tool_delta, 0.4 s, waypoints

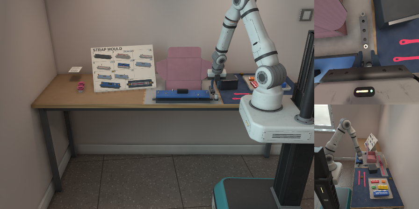R 359 769 1762, 1 95 30, 100 0 -3, 25. Base. Camera 839, -1 45 89, 100 1 0

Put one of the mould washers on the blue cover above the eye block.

R501496555500500500500 B500500500
